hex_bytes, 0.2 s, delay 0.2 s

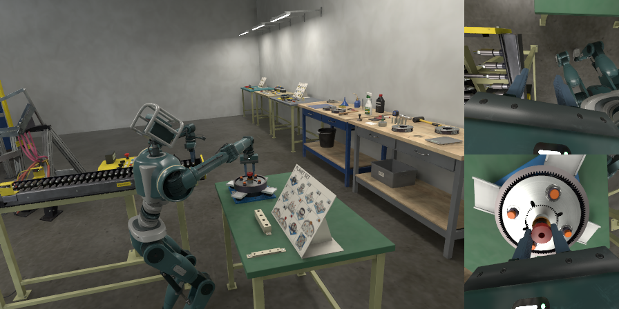R 58 686 1814, 0 100 0, -100 0 1, 36. L -308 617 1985, 1 100 -1, -2 -1 -100, 50. Base. Camera 819, -2 29 96, 100 8 0

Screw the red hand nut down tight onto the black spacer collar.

8008008008008008009348008008008008008008B0800800800
